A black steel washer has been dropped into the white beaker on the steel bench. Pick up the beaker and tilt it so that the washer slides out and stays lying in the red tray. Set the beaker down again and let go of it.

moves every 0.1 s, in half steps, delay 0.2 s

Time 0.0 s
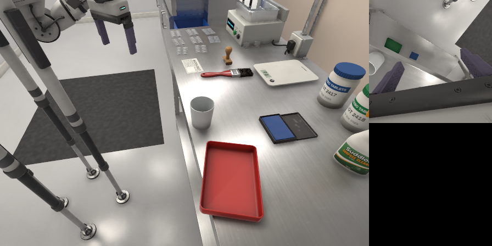C547 R449568396500600501417500556110e440538482

hold
R506502498496498500500
R515504494491492499500
R530510489480484500500
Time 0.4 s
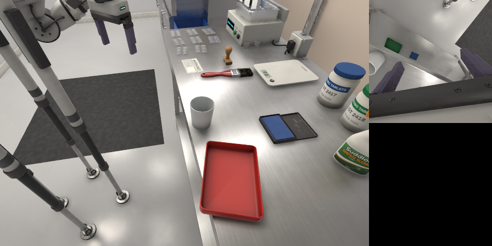C547 R449568396500600501417500556110e440538482

R549516483470476500500
R565522479457468501500
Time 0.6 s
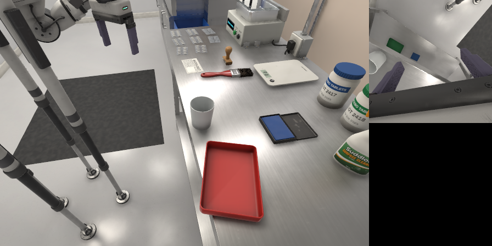C547 R451569395501600496415503553110e440539483

R575526477450462499500
R578526478447458498500
